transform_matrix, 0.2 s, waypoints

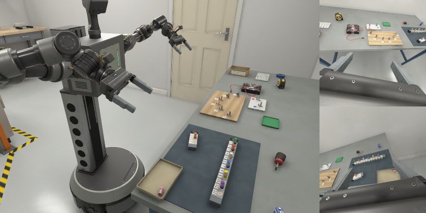R 488 -462 286, 89 -6 -45, -12 -99 -11, 110. L 475 427 247, 73 -34 -59, -45 -89 -5, 110. Camera 714 -1014 571, -25 85 -47, 96 28 0
right matrix: 0.435 -0.117 0.893 0.488 -0.148 -0.987 -0.057 -0.462 0.888 -0.107 -0.447 0.286; gripper: 0.110
left matrix: 0.513 -0.449 0.732 0.475 -0.301 -0.892 -0.337 0.427 0.804 -0.047 -0.593 0.247; gripper: 0.110

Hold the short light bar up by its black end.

right matrix: 0.436 -0.117 0.892 0.488 -0.148 -0.987 -0.058 -0.462 0.888 -0.107 -0.448 0.264
left matrix: 0.513 -0.449 0.732 0.475 -0.300 -0.892 -0.337 0.427 0.804 -0.047 -0.592 0.226
